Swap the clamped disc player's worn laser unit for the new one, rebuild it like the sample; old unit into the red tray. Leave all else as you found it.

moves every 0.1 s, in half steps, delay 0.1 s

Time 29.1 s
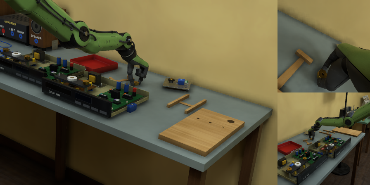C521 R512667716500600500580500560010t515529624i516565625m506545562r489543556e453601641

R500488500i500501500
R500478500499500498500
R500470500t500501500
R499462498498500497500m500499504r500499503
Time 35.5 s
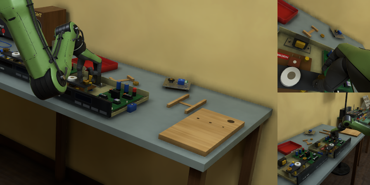C521 R467650664500600500584500554022t520518625i515567625m506543574r490540566e446622578

R472502466500490500500t495509498
R462500496500480500500t500502499
R466498528500476500500
R468500541500476500500t502498501
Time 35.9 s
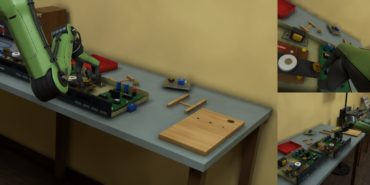C521 R462651660500600500580500560014t513528624i514570626m506543574r490540566e442623574

R469502542500478500500i501493499
R495500541500492500500i502490499
R528498534500508500500i501496500
R538500504500518500500i500499500
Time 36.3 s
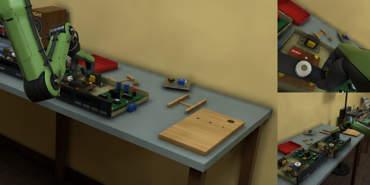C521 R460650669500600500574500567014t515526625i515567625m506543574r490540566e439626583

R534500472500522500500
R532500459500526500500i500501500
R530502456500524500500t492504499i500501500
R504502458499508498500t491510498
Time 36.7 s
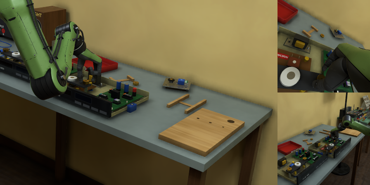C521 R466650666500600500583500555022t522518626i515567625m506543574r490540566e444623580

R473502463500490500500t495510498
R471500477t500502500
R484498492500496500500t502499500
hold
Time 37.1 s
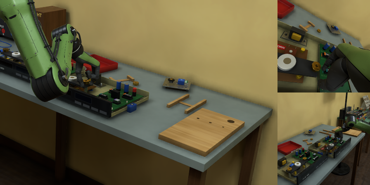C521 R464651658500600500583500555012t513528624i515567625m506543574r490540566e445621571

R501502502
hold
hold
R489498518500490500500
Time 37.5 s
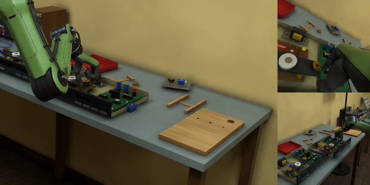C521 R464651658500600500583500556014t515527624i515567625m506543574r490540566e445621571

R478498538500480500500
R472498543500476500500
R468500541500478500500i501493499
R496500538500492500500i501491499
